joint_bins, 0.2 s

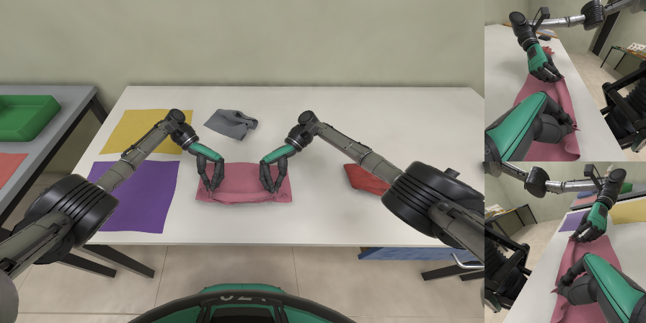R joints 55 20 -62 47 108 -97 -48, 403 -89 841, -77 3 -64, 8 99 -6, 0, tips 15 39 125, 21 47 124, 8 50 126, -12 47 121, -27 49 110. L joints 48 15 -40 47 88 -105 -47, 409 91 844, -76 -4 -65, -10 99 6, 0, tips 13 -39 125, 22 -49 125, 3 -48 126, -12 -47 121, -28 -49 110. Torso joints 311. Base. Head 0 49. Camera 104 0 1359, 61 0 -79, 0 -100 0

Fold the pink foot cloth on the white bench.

136 113 126 94 129 113 134 0 128 128 128 128 128 128 128 128 128 128 128 128 128 128 128 142 116 126 92 128 119 132 0 128 128 128 128 128 128 128 128 128 128 128 128 128 128 128 128 128 128 128 128 128
